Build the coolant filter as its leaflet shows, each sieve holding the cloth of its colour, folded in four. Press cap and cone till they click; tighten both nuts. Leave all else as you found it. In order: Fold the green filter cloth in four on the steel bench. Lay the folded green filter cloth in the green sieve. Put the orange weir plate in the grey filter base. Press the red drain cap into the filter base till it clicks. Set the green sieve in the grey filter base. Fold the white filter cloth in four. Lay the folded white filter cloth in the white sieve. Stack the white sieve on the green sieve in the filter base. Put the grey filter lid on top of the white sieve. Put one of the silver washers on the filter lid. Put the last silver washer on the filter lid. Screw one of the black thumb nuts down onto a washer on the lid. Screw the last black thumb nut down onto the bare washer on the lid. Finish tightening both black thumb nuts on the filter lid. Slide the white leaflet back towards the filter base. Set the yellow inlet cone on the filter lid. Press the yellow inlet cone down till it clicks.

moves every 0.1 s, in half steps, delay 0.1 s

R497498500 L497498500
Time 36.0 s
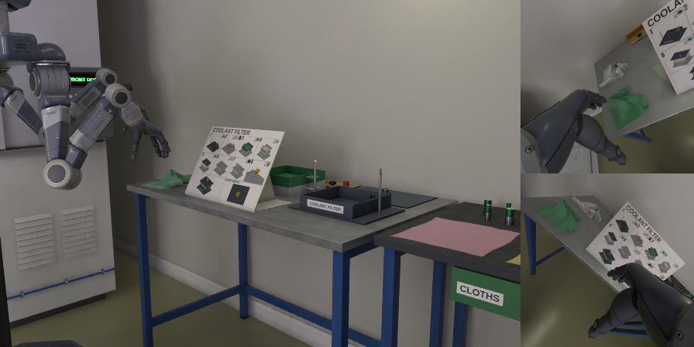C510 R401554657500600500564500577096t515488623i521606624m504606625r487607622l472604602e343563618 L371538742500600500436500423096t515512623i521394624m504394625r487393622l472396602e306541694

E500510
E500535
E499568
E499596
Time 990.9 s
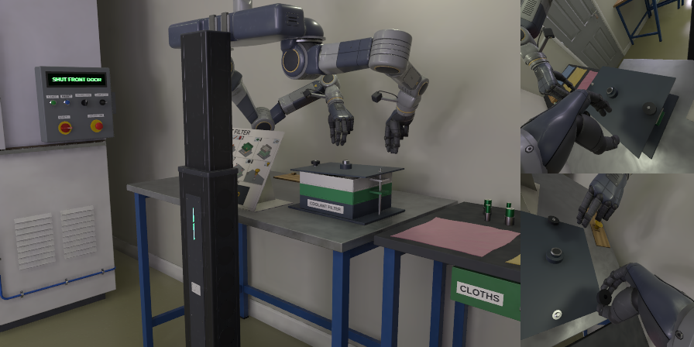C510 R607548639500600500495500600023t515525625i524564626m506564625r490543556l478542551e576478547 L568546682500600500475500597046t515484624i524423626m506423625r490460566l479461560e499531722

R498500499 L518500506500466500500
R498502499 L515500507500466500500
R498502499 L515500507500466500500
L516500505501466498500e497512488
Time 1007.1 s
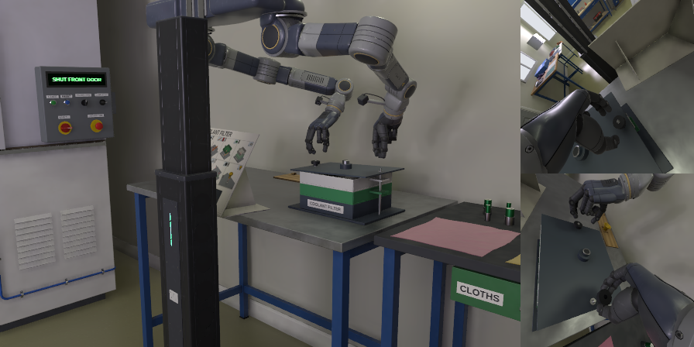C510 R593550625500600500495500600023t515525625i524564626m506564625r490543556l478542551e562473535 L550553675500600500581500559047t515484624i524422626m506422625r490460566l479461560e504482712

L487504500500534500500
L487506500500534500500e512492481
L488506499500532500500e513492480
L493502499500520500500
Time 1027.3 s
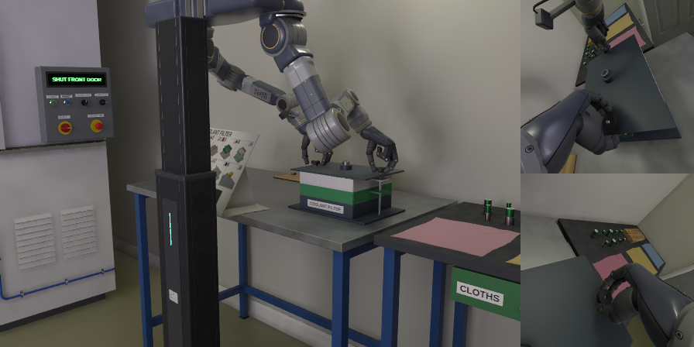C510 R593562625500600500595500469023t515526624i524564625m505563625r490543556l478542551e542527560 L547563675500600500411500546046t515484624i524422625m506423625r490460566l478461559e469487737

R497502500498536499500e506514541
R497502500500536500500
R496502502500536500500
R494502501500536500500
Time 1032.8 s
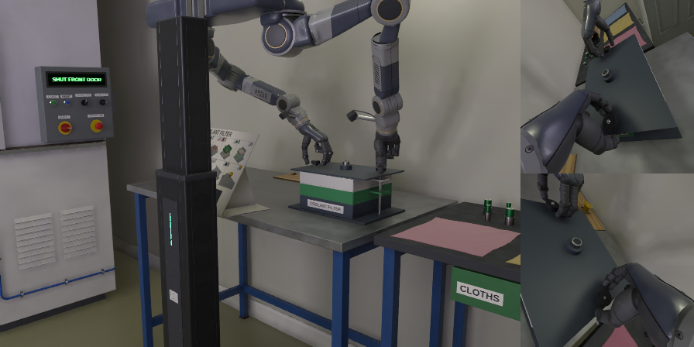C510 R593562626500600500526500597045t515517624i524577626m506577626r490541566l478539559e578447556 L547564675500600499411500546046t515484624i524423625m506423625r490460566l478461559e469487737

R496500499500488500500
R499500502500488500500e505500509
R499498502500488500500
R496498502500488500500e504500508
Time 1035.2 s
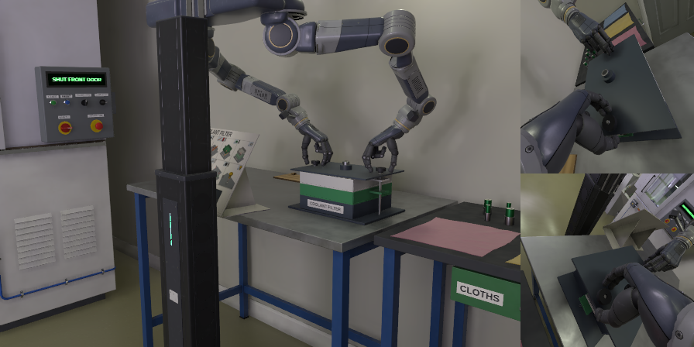C510 R593562625500600500402500520045t515517624i524577626m506577626r490541566l478539559e587465573 L547563675500600500411500546046t515484624i524423625m506423625r490460566l478461559e469487737

R496498499500438500500
R497498500500438500500
R497498500498436499500
R497500500498442499500
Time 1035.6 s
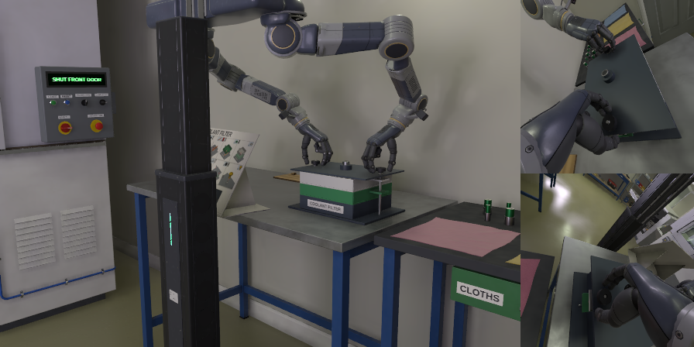C510 R593562625500600500404500471045t515517624i524577626m506577626r490541566l478539559e589466583 L547563675500600500411500546046t515484624i524422625m506423625r490460566l478461559e469487737

R497498500500464500500
hold
hold
hold
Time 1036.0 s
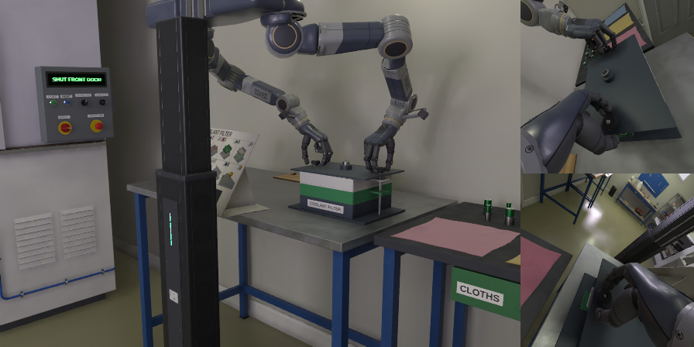C510 R593562625500600500416500445045t515517624i524577626m506577626r490541566l478539559e589465588 L547563675500600500411500546046t515484624i524423625m506423625r490460566l478461559e469487737

hold
Rt500504500i500494500m500495500
Rt500505500m500494500
Rt500505500i500493500m500494500
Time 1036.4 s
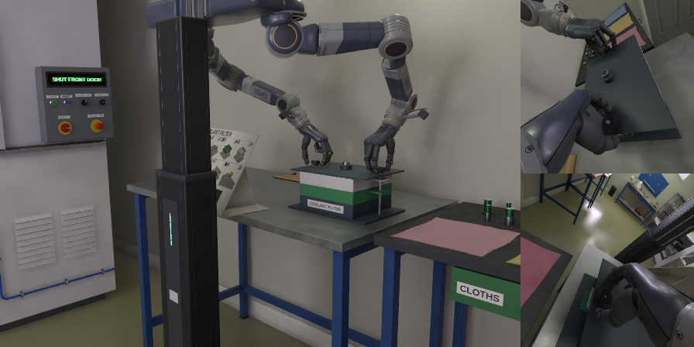C510 R593562625500600500416500446041t515518624i524574626m506575626r490541566l478540559e589465588 L547563675500600500411500546046t515484624i524422625m506423625r490460566l478461559e469487737

Rt500505500i500493500m500494500
Rt499504500i500493500m500494500
Rt499504500i500493500m500494500
Rt500505500i499498499m500494499
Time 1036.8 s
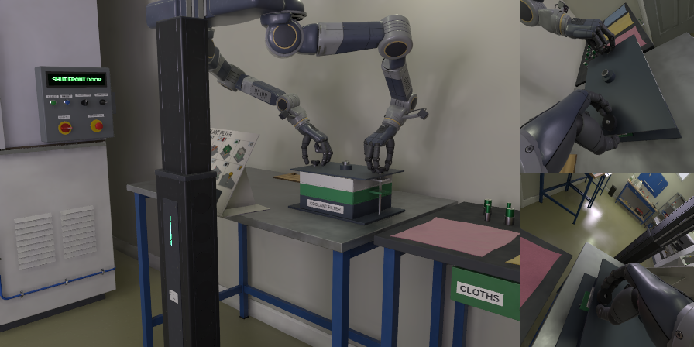C510 R593562625500600500416500446029t515523625i524567626m506568626r490541566l478539559e589465588 L547563675500600500411500546046t515484624i524422625m506423625r490460566l478461559e469487737

Rt500501500m500496499
R499500502t501511498i499492498m500495498r500500499l501500499
Rt502520494i498486497m500490496r500500497l501500497
Rt502522493i498486496m499489495
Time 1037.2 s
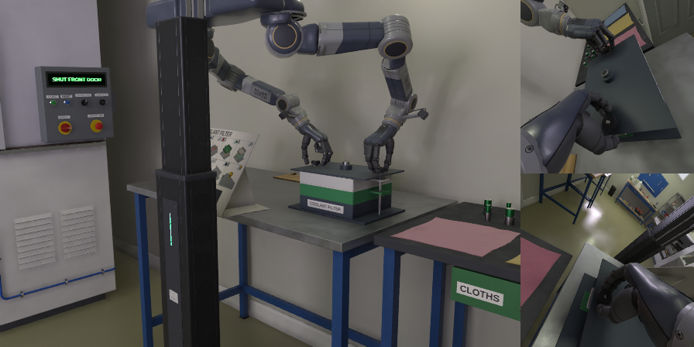C510 R593562625500600500416500446026t515525625i524566626m506565626r490541566l478540559e589465588 L547563675500600500411500546046t515484624i524423625m506423625r490460566l478461559e469487737

Rt502523492i498485495m499488495r500500497
Rt502525491i498484494m499487494r500500497l500500498
Rt502527490i498484494m500486494l500500498
Rt502526491r500500497l501501498
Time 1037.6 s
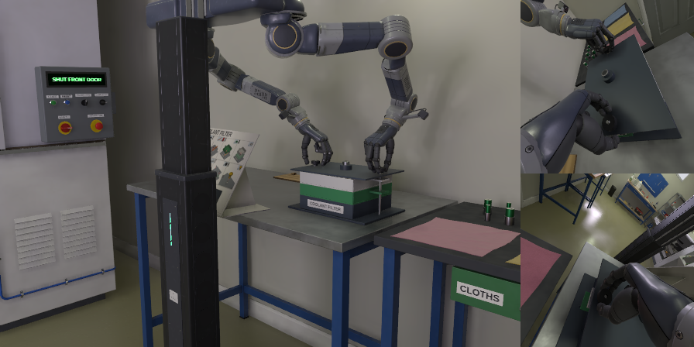C510 R593562625500600500416500446023t516527624i525564626m506565625r490540562l479540556e589466588 L547563675500600500411500546046t515484624i524422625m506423625r490460566l478461559e469487737

Rr500500497l501501498
R497498500500512500500
R497500500500526500500r500501497l500500498
R497500500501522498500
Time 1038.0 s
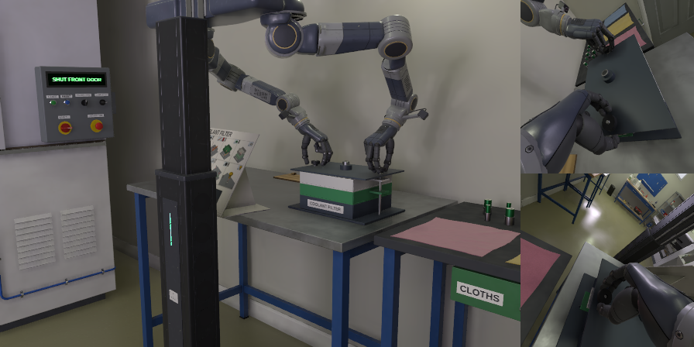C510 R593562625499600500413499451022t515527624i525563625m507565625r490540559l479541553e589466587 L547563675500600500411500546046t515484624i524423625m506423625r490460566l478461559e469487737

R497500500501510498500
Ri496485495r500501498l500501499
hold
hold
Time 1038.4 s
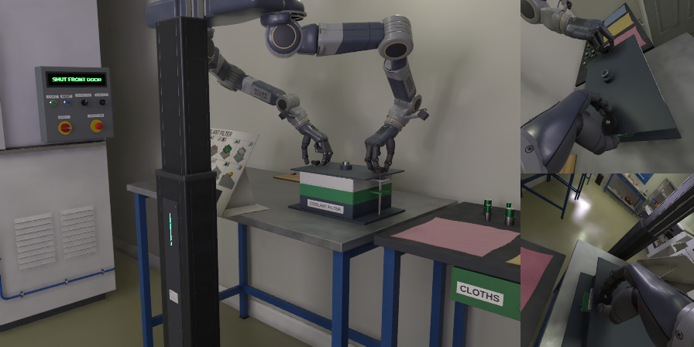C510 R593562625500600500409500458022t514527624i525563625m507565625r490541557l479541552e589466585 L547563675500600500411500546046t515484624i524423625m506423625r490460566l478461559e469487737

R498500503500514500500r499501499
R498500503500538500500
R499500502500554500500
R497500500500558500500
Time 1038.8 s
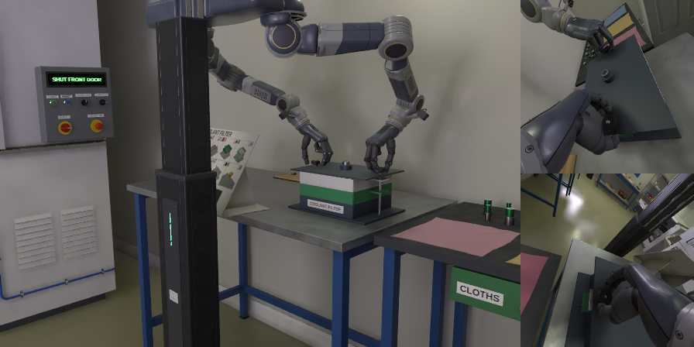C510 R593562625500600500404500470023t515527624i524564626m507565625r490542556l478541551e589467583 L547563675500600500411500546046t515484624i524423625m506423625r490460566l478461559e469487737

R497500500501558498500
R499500502501558498500
R499500502500558500500
R499498502500558500500
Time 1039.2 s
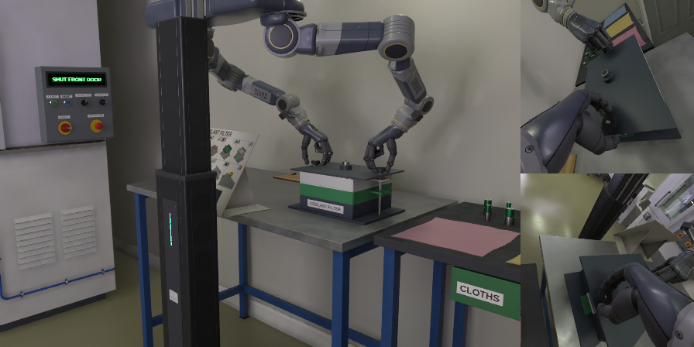C510 R593562625500600500401500514023t515527624i524564625m507565625r490542556l478542551e587467573 L547563675500600500411500546046t515484624i524423625m506423625r490460566l478461559e469487737

R499498502501558498500
R497500500501558498500
R497500500500558500500
R497498500500558500500
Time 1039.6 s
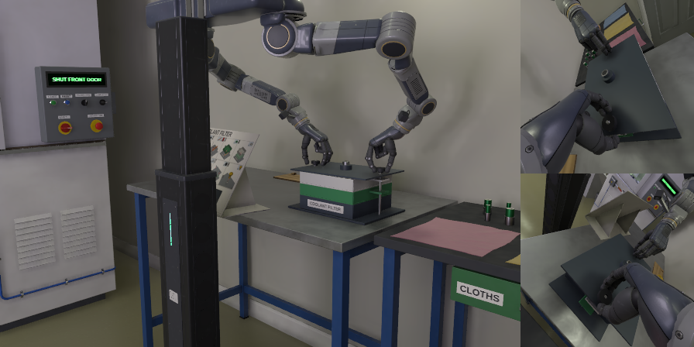C510 R593562625500600500420500560023t515526624i524564625m507564625r490542556l478542551e582467559 L547563675500600500411500546046t515484624i524422625m506423625r490460566l478461559e469487737

R497498500501556498500t504527490i498485495r500501500
R497500500501556498500
R497498500500558500500
R497498500500556500500
